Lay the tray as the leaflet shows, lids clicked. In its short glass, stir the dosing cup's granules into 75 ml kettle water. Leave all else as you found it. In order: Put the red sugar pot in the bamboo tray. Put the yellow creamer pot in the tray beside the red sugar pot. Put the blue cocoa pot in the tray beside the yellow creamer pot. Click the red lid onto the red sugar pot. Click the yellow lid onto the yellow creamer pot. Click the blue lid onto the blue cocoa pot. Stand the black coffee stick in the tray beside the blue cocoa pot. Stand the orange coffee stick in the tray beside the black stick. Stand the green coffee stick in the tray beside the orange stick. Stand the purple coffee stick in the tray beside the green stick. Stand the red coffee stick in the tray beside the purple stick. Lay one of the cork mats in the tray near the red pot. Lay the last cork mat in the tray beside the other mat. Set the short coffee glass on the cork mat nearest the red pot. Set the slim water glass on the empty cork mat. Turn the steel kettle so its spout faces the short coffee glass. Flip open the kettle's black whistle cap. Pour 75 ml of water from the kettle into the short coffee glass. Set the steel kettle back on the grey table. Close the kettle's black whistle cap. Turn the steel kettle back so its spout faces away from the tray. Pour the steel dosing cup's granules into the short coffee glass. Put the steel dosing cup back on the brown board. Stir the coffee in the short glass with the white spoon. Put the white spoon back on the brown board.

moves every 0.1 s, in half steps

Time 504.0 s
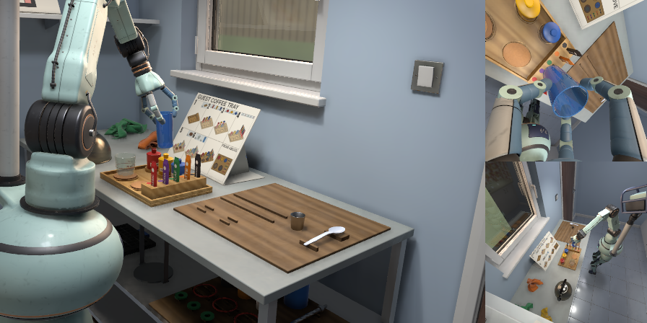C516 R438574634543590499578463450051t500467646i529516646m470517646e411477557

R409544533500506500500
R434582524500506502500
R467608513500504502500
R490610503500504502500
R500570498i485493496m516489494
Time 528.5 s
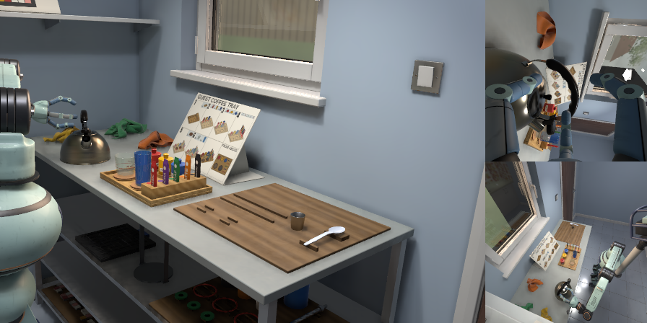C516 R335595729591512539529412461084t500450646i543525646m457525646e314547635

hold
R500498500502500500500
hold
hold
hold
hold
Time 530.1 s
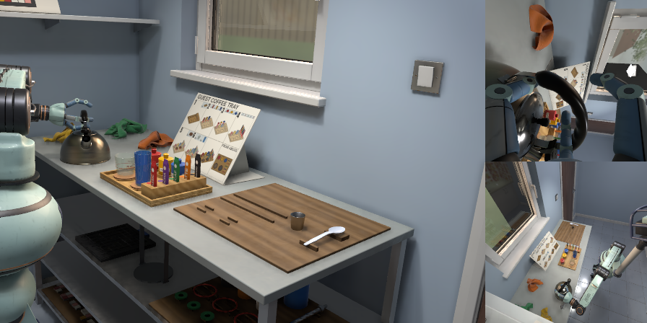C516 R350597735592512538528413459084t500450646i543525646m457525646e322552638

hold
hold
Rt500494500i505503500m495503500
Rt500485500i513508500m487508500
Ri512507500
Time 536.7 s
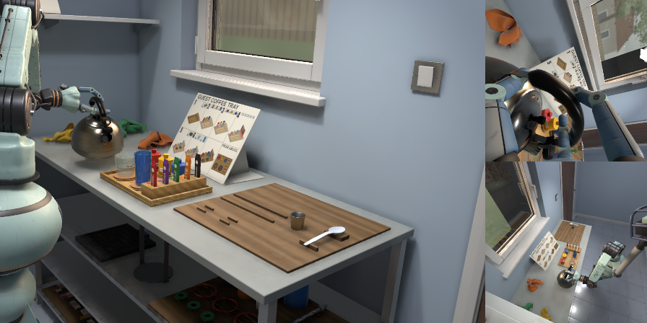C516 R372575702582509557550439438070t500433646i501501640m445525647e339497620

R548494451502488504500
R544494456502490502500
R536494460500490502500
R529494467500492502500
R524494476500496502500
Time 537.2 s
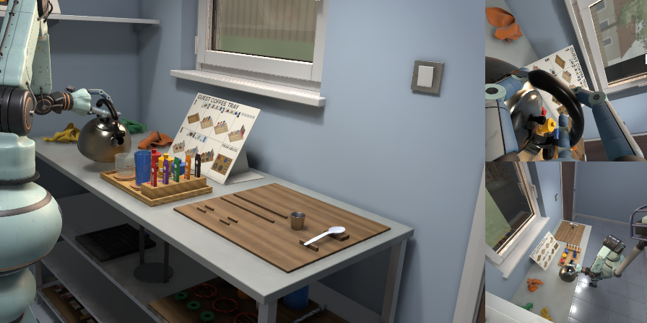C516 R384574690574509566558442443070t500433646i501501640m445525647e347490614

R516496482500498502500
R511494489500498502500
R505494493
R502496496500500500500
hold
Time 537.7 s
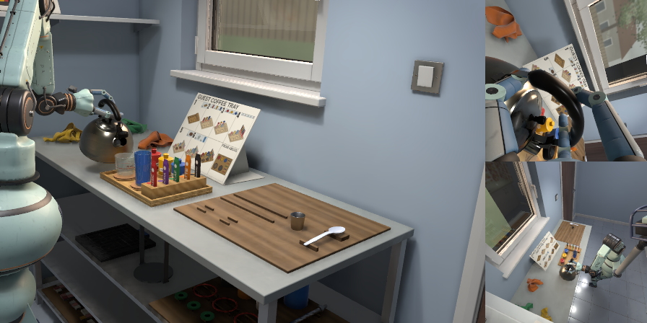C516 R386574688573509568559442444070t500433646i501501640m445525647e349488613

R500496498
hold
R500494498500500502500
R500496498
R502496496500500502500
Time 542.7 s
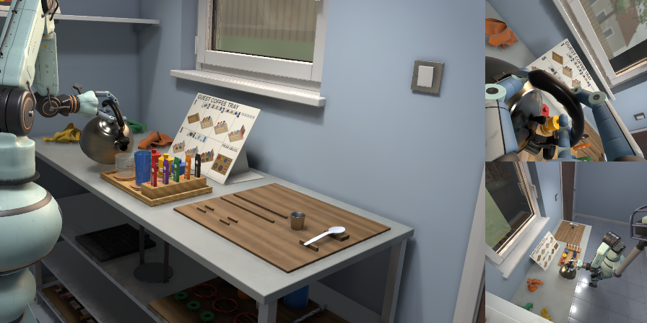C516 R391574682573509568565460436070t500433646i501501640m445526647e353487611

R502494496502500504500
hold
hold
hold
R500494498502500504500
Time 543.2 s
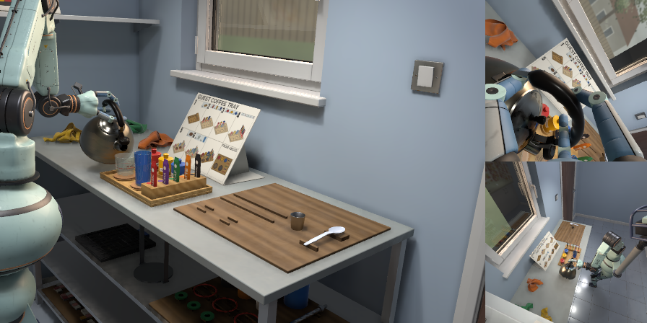C516 R391574682573509568566461436070t500433646i501501640m445526647e353486611

R502492496504500504500
hold
hold
R500496498
hold
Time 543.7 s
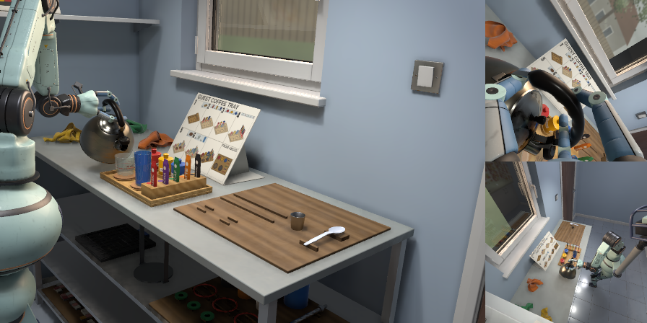C516 R392573682572509568566462435070t500433646i501501640m445526647e353486611

hold
R502496496502500504500
R502494496505500506500
R502494496
hold
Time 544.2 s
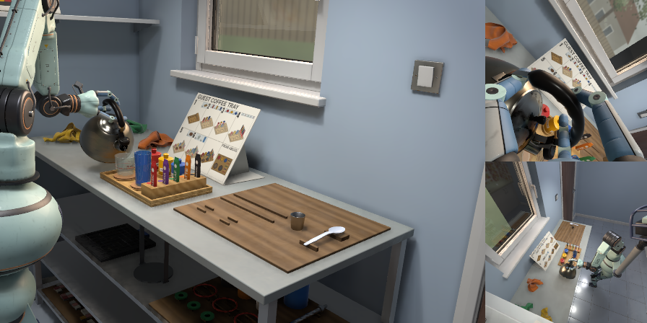C516 R392573681572509569566464435070t500433646i501501640m445526647e354486610

hold
hold
hold
hold
hold
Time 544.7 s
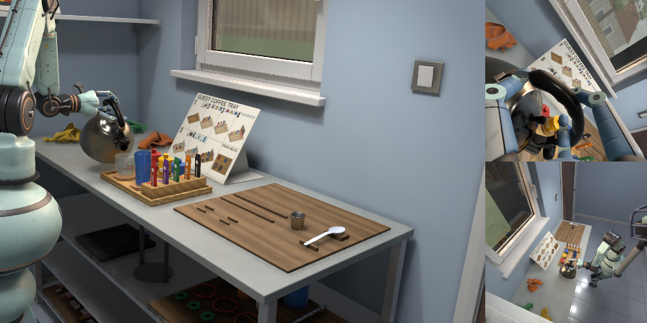C516 R392573681572509569566464435070t500433646i501501640m445526647e354486610

hold
hold
hold
hold
hold
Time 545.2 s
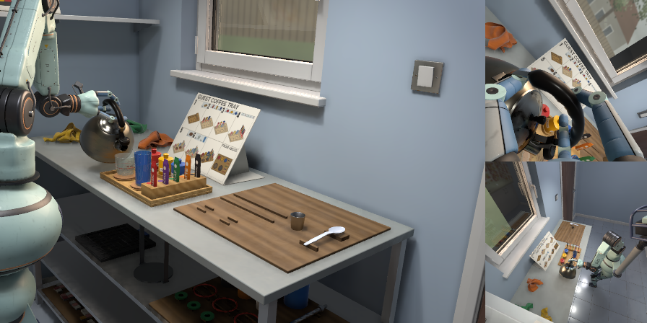C516 R392573681572509569566464435070t500433646i501501640m445526647e354486610

hold
hold
hold
hold
hold
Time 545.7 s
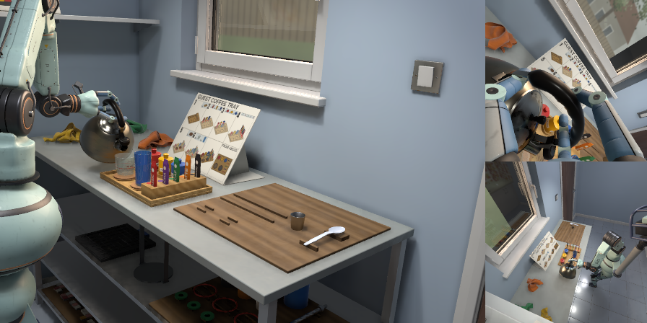C516 R392573681572509569566464435070t500433646i501501640m445526647e354486610

hold
hold
R502494498502500504500
R502494496505500506500
R502494496
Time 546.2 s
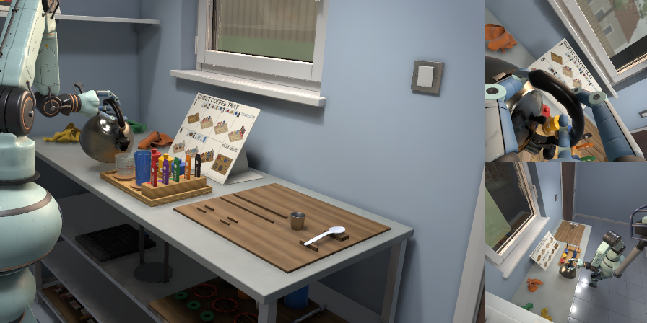C516 R392573681572509569567466434070t500433646i501501640m445526647e354486610

hold
hold
hold
hold
hold
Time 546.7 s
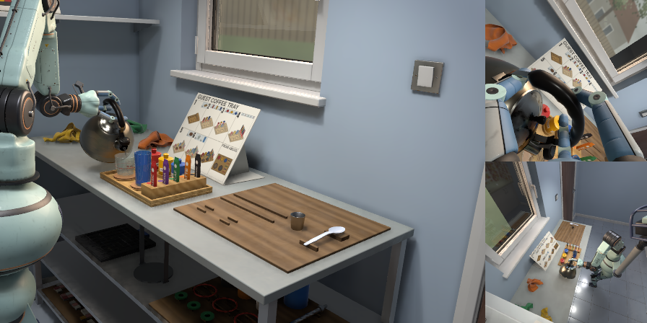C516 R393573681572509569567466434070t500433646i501501640m445526647e354486610

hold
hold
hold
hold
hold
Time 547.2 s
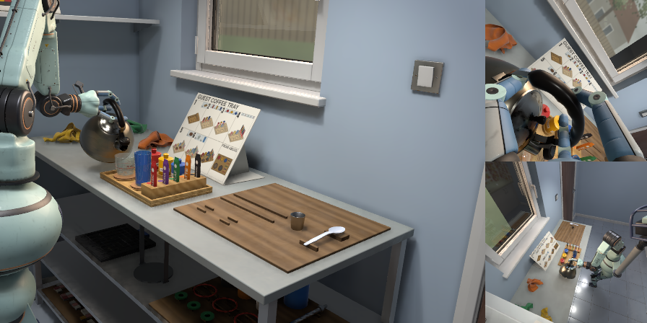C516 R393573681572509569567466434070t500433646i501501640m445526647e354486610

hold
hold
hold
hold
hold
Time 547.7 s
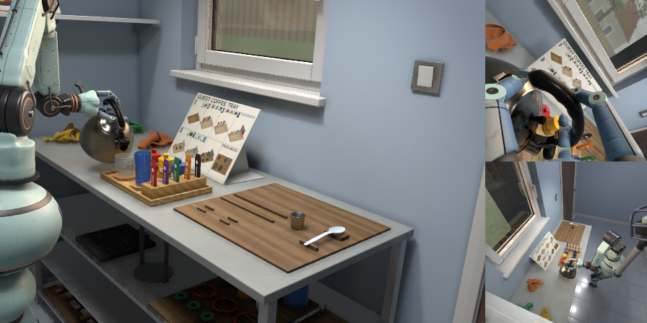C516 R393573681572509569567466434070t500433646i501501640m445526647e354486610

hold
hold
R500494496
R502494496502500504500
hold
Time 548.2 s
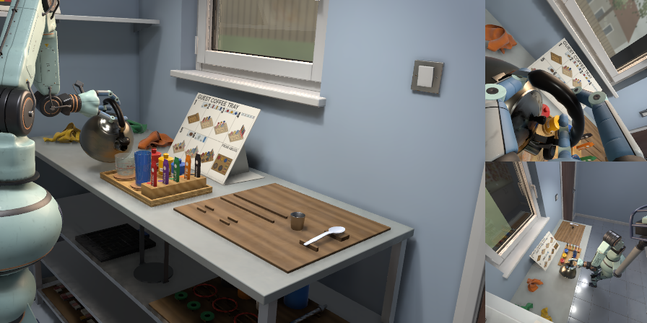C516 R393573680572509569567466434070t500433646i501501640m445526647e354485610

hold
hold
hold
hold
hold
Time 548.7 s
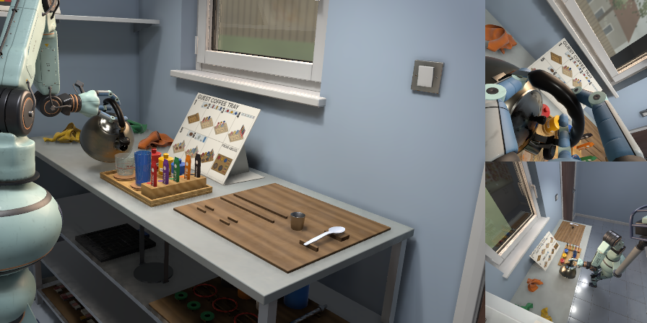C516 R393573680572509569567466434070t500433646i501501640m445526647e354485610

hold
hold
hold
hold
hold
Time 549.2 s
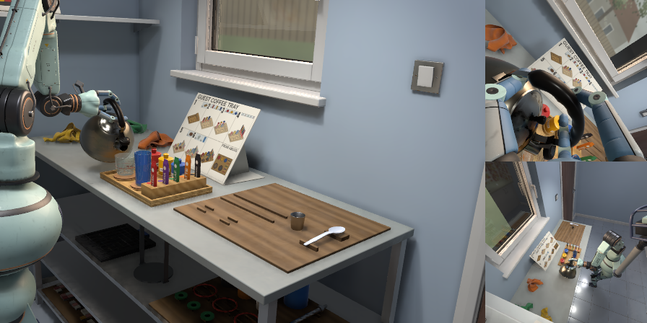C516 R393573680572509569567466434070t500433646i501501640m445526647e354485610

hold
hold
hold
hold
hold
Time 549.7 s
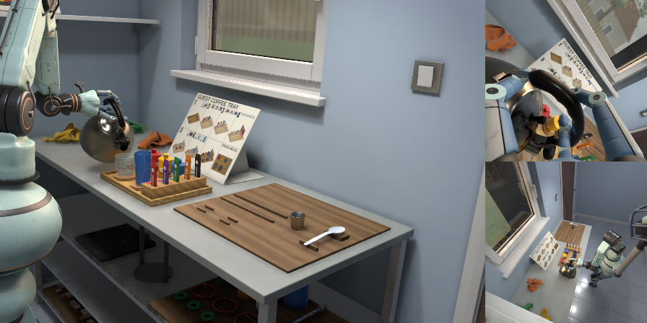C516 R393573680572509569567466434070t500433646i501501640m445526647e354485610

R500494496502500504500
R502494496
R502494496502500504500
hold
hold
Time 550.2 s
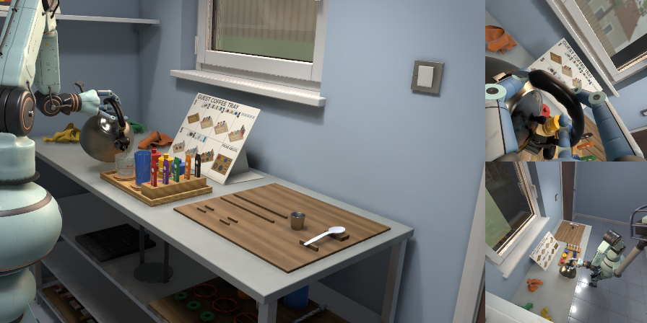C516 R393573680572509569567467434070t500433646i501501640m445526647e354485609

hold
hold
hold
hold
hold
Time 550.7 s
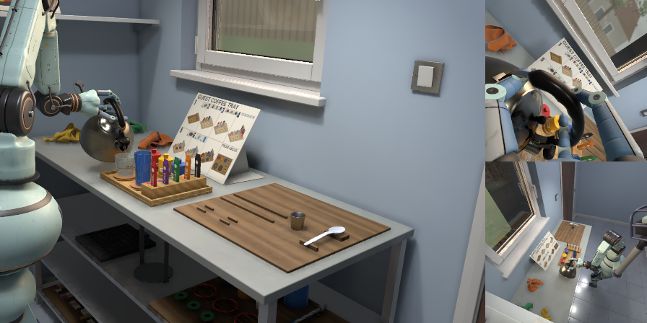C516 R393573680572509569567467434070t500433646i501501640m445526647e354485609

hold
hold
hold
hold
hold
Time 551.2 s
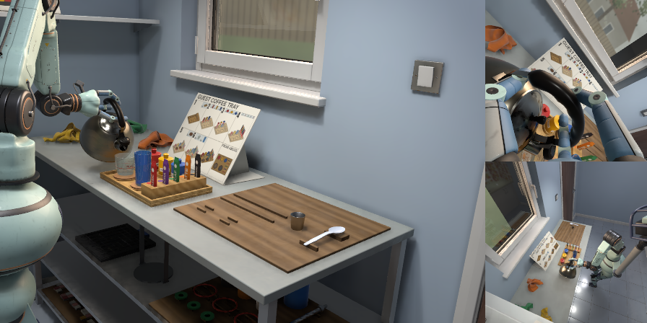C516 R393573680572509569567467434070t500433646i501501640m445526647e354485609

hold
hold
hold
hold
hold
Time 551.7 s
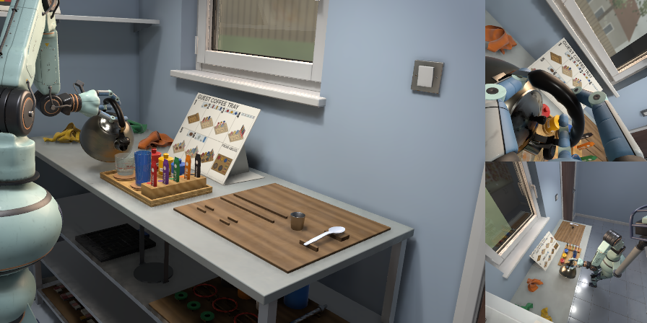C516 R393573680572509569567467434070t500433646i501501640m445526647e354485609

R500496498502500504500
hold
hold
hold
R500496498502500502500
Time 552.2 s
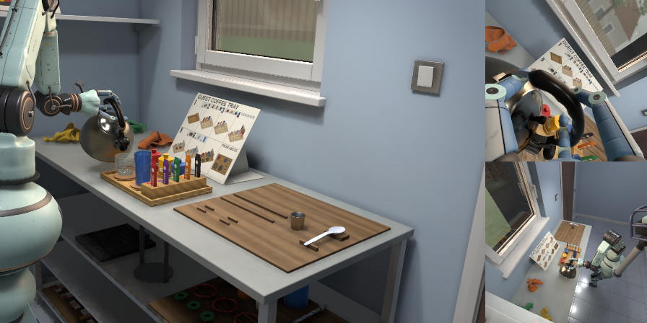C516 R393573680572509569568468434070t500433646i501501640m445526647e354485609

hold
hold
hold
hold
hold
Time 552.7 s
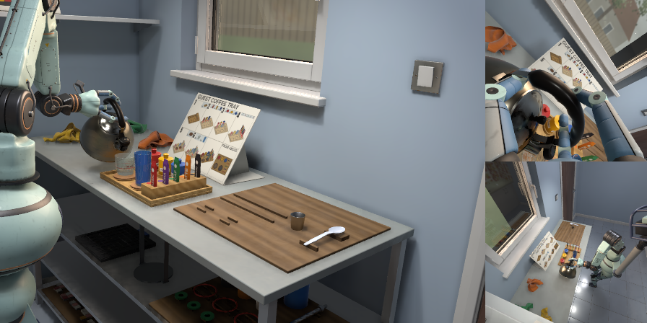C516 R393573680572509569567468433070t500433646i501501640m445526647e354485609

hold
hold
hold
hold
hold
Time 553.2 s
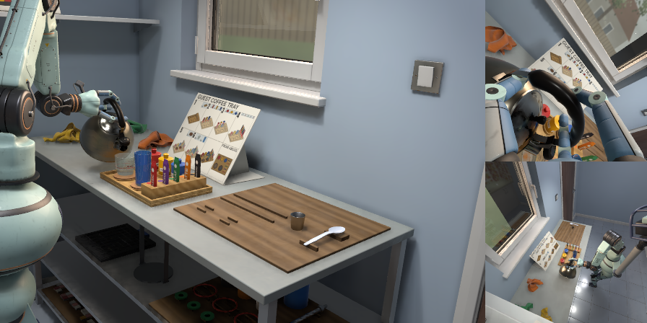C516 R393573680572509569567468433070t500433646i501501640m445526647e354485609

hold
hold
R500494498
hold
R500496498502500504500
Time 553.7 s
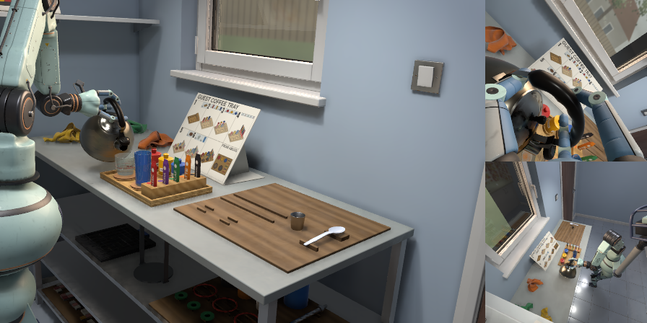C516 R393572680572509569567468433070t500433646i501501640m445526647e354485609

R500496498
hold
hold
hold
hold
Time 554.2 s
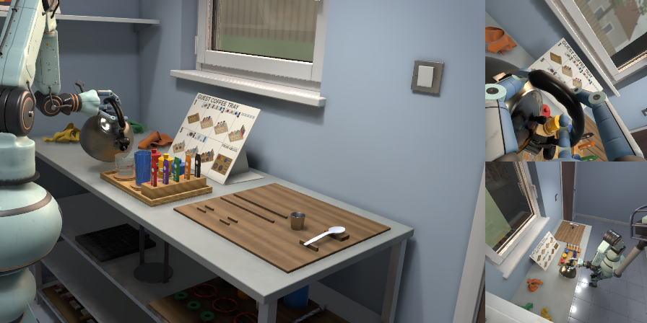C516 R393572680572509569568469433070t500433646i501501640m445526647e354485609

hold
hold
hold
hold
hold
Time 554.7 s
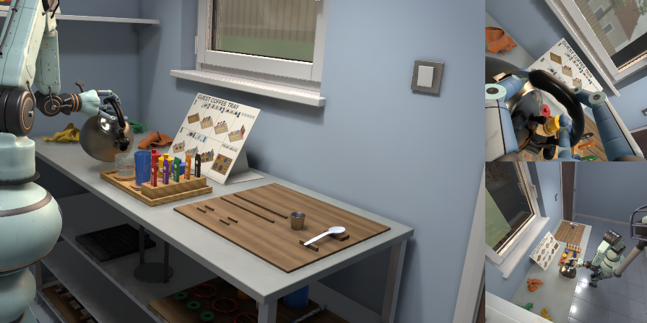C516 R393572680572509569568469433070t500433646i501501640m445526647e354485609

hold
hold
hold
hold
hold
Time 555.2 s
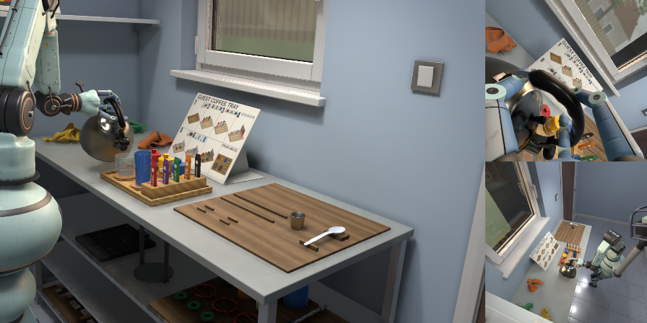C516 R393572680572509569568469433070t500433646i501501640m445526647e354485609

hold
R502496498
hold
hold
hold
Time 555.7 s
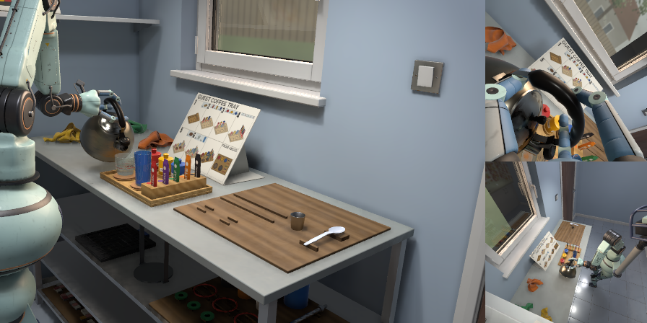C516 R394572680572509569568469433070t500433646i501501640m445526647e355485609

R498494498502500504500
hold
R500496498
hold
hold
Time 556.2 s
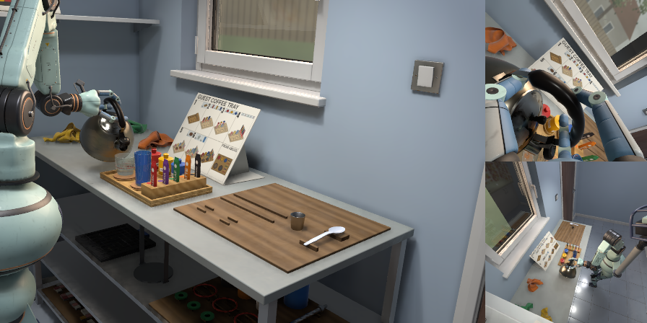C516 R394572680572509569568469433070t500433646i501501640m445526647e355485609

hold
hold
hold
hold
hold
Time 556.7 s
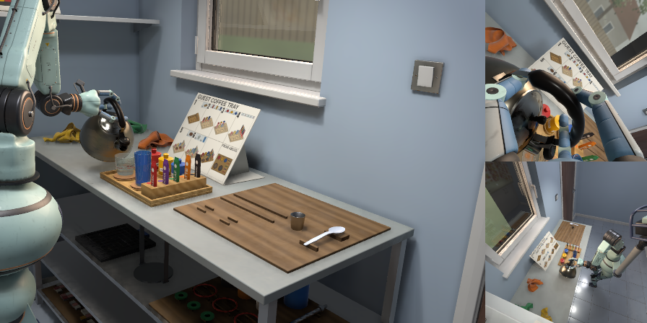C516 R394572680572509569568469433070t500433646i501501640m445526647e355485609

hold
hold
hold
R496498502498500500500
R493500507496500496500
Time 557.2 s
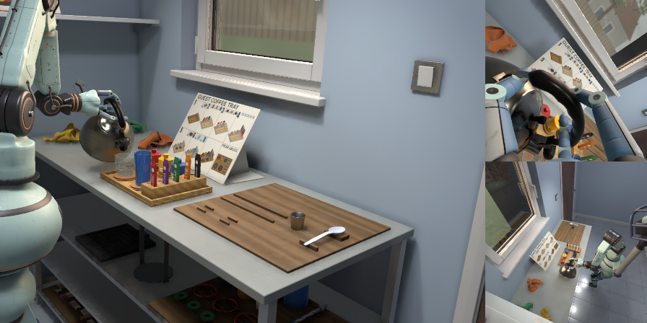C516 R393573680572509569567467434070t500433646i501501640m445526647e355485609

R491502509495500494500
R489502509493500495500
R489504509493500495500
R489504509493500495500
R493500507494500497500
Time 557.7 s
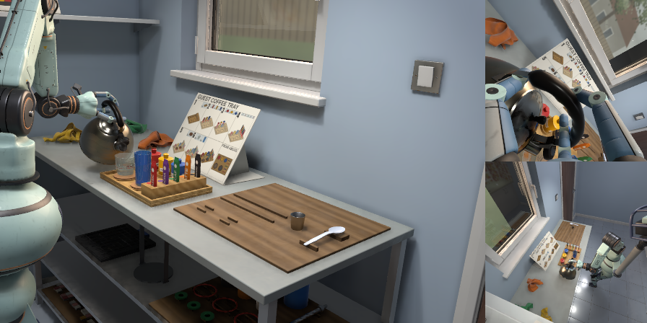C516 R390575683573509568565458436070t500433646i501501640m445526647e352487612

R494496505496500498500
R496496502
R498496500500500500500
hold
hold
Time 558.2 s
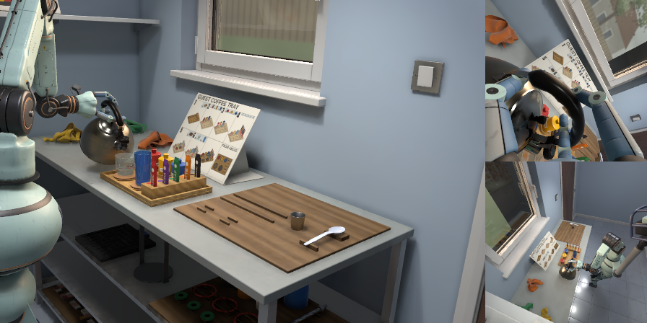C516 R390575684573509568564456437070t500433646i501501640m445526647e352488612

hold
hold
hold
hold
hold
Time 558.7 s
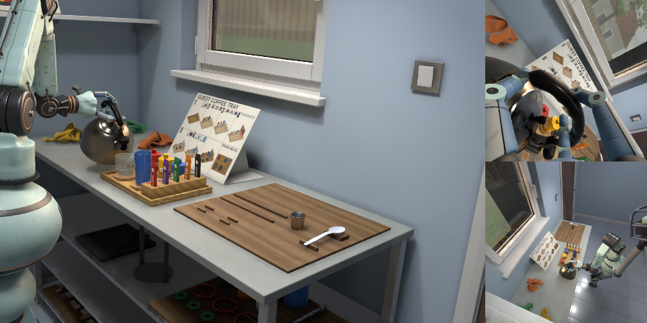C516 R390575684573509568564456437070t500433646i501501640m445526647e352488612

hold
hold
R498496500498500500500
hold
R496494502498500500500
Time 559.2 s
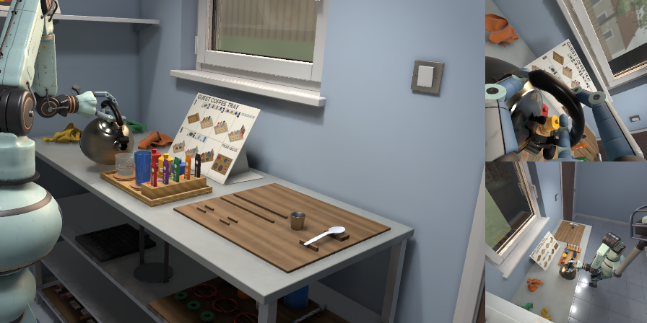C516 R390575684573509568563455437070t500433646i501501640m445526647e352488612

R492494505496500498500
R489496509496500496500
R485496513496500496500
R480496520493500495500
R472496527493504495500
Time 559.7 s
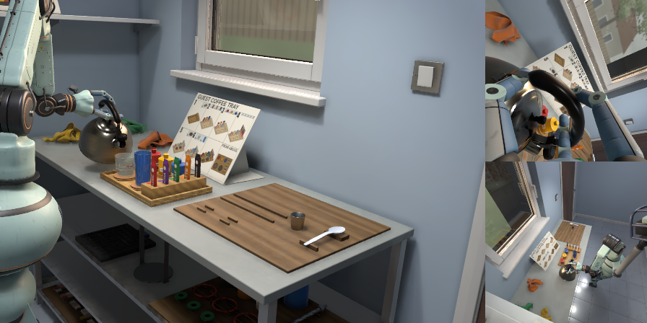C516 R386575688574509566560448440070t500433646i501501640m445526647e349489613

R465496534493508495500
R458496540494514497500
R452496545494518497500
R447496551494518497500
R443498556494518499500
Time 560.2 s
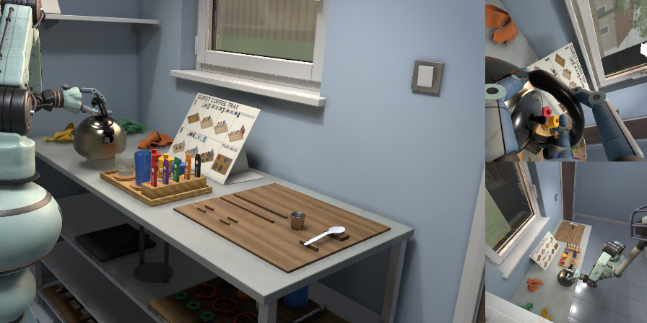C516 R374575700584509554548441435070t500433646i501501640m445526647e340496619

R443498556496516498500
R443498554496516498500
R448498549496514498500
R452496547496512498500
R461496538496510498500
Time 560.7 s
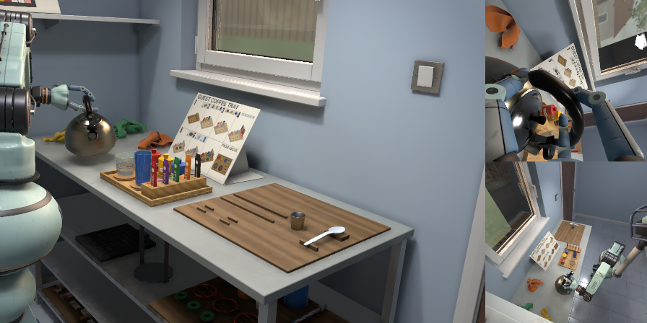C516 R360576713591510539536437431070t500433646i501501640m445525647e329511628

R469496531496508498500
R476496522498506500500
R483494516498504500500
R489494509498502500500
R494494505
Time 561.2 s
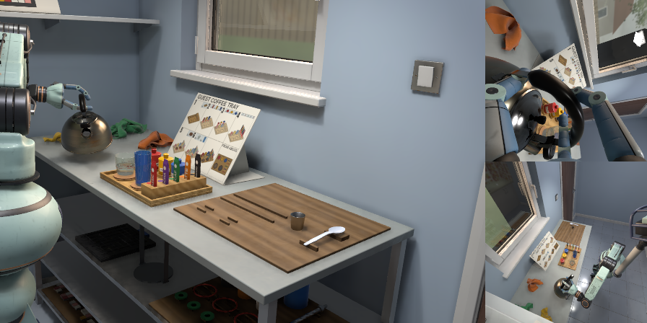C516 R355576718593510534532436431070t500433646i501501640m445525647e325520631

R498496502500500500500
hold
hold
hold
R498496500498500500500
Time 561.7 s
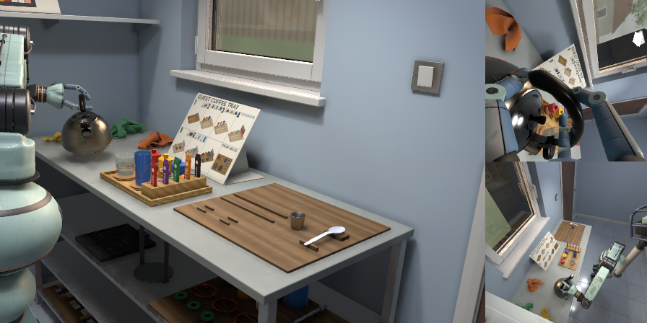C516 R355576719593509534532436430070t500433646i501501640m445525647e325521631

R498500502496500500500
R497508506494500499500
R497514510492500499500
R495520513490500499500
R496524517490500497500
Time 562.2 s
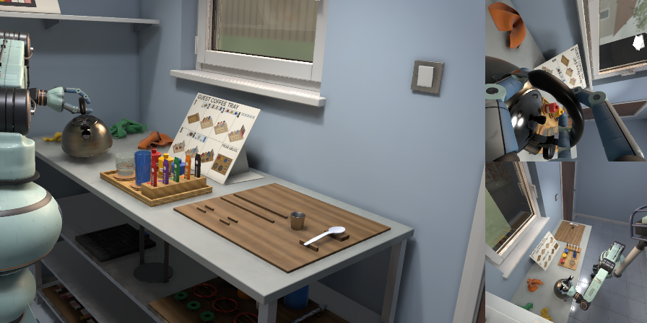C516 R354580722594510533531431435070t500433646i501501640m445525647e324526633

R494528521488500497500
R494530523484500498500
R492532525482498496500
R492532525482498496500
R492528525483500496500
